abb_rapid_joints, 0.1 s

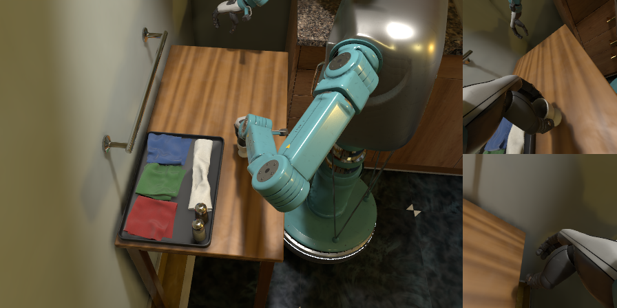R joints 99 46 -125 104 27 -52 101, 567 -258 122, 14 -2 -99, 98 -12 14, 45, tips 15 16 124, 21 77 125, 4 77 125. L joints 55 75 -93 134 31 -34 30, 317 212 75, 0 0 -100, -64 77 0, 40, tips 15 -18 124, 21 -72 125, 4 -74 126. Torso joints 304. Base. Camera 83 983 1107, 20 -56 -81, -94 -34 0
T_ROB_R: MoveAbsJ [99.2,46.3,-124.7,103.9,26.5,-51.7,100.7], vmax, fine, tool0;
T_ROB_R: g_MoveTo 45.4;
T_ROB_R: Set_thumb [15.5,16.4,124.1];
T_ROB_R: Set_index [20.8,76.6,125.2];
T_ROB_R: Set_middle [4.2,77.0,125.3];
T_ROB_L: MoveAbsJ [54.8,75.1,-92.5,133.8,30.9,-33.5,29.6], vmax, fine, tool0;
T_ROB_L: g_MoveTo 39.8;
T_ROB_L: Set_thumb [15.5,-18.4,124.4];
T_ROB_L: Set_index [21.2,-72.3,125.3];
T_ROB_L: Set_middle [3.6,-74.0,125.7];
Set_torso [304.2];
Set_base [0.0,0.0,0.0];

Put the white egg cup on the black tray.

T_ROB_R: g_MoveTo 45.3;
T_ROB_R: Set_thumb [15.6,16.3,124.1];
T_ROB_R: Set_index [20.8,76.0,125.2];
T_ROB_R: Set_middle [4.2,76.5,125.2];
T_ROB_L: MoveAbsJ [59.0,77.5,-92.5,134.2,39.8,-33.6,23.5], vmax, fine, tool0;
T_ROB_L: g_MoveTo 25.2;
T_ROB_L: Set_thumb [16.4,-31.6,122.3];
T_ROB_L: Set_index [20.3,-64.6,124.2];
T_ROB_L: Set_middle [4.0,-68.4,124.4];
Set_base [-0.1,0.0,0.0];
